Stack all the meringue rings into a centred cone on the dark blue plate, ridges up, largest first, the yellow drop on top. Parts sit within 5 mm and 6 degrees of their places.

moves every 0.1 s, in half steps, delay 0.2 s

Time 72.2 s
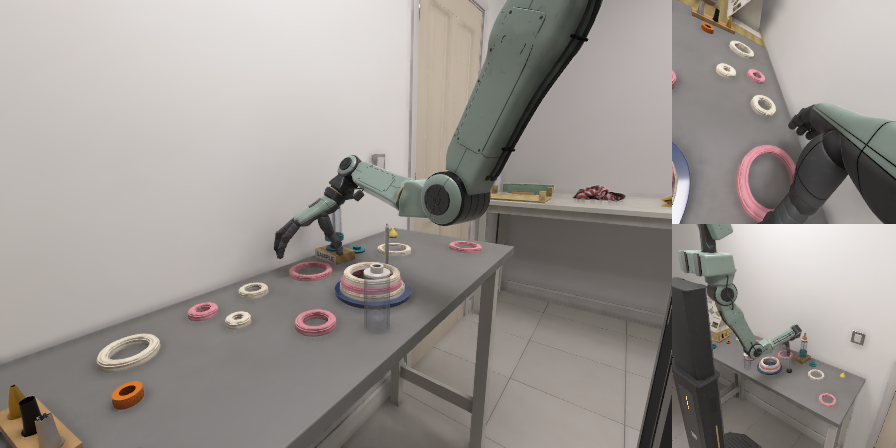C513 R478570458495600498403494476115t520473639i527639641m505639641r484640637e556523400

hold
hold
R500512500
R500524500
R501526498
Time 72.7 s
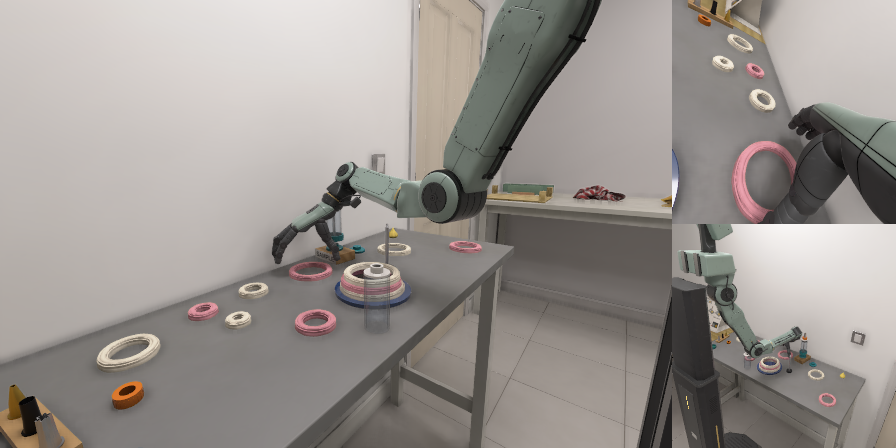C513 R477573459494600498403494476115t520473639i527639641m505639641r484640637e556522400

R503522500
R502516501
R500510500
hold
hold
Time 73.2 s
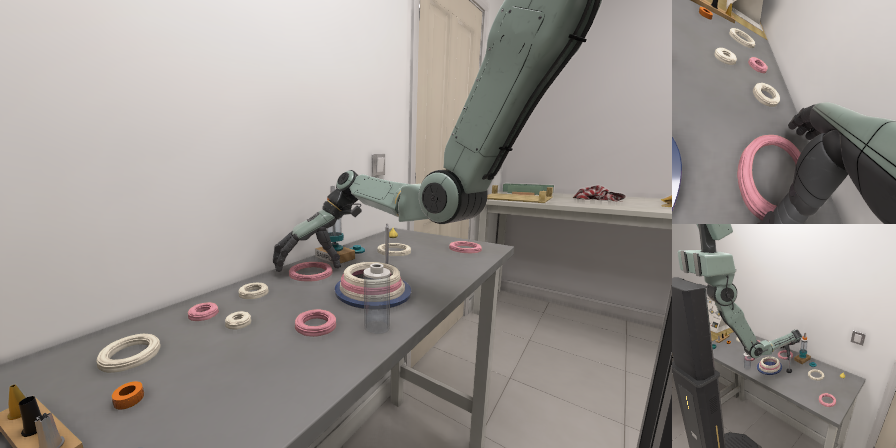C513 R477579459494600498403494476115t520473639i527639641m505639641r484640637e556522400

hold
Rt500504502i500496502m500496502r500497502
Rt500505503i500495504m500495504r500495503
Rm500495503r500495503
Rt500503502i500495503m500495503r500496503
Ri500493504m500495503r500496503
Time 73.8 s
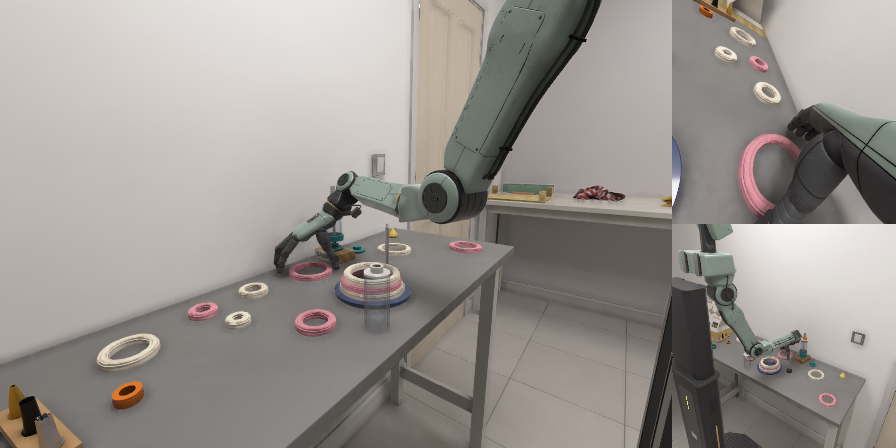C513 R477580459494600498403494476115t519477642i527635644m505636644r484636639e556522400

Ri500493504m500495503r500496503
Rt500503502i500494503m500495503r500495503
Rt500505503i500493503m500495503r500495503
Rt500505503i500494502m500495502r500494502
Rt500500499m500495501r500494501
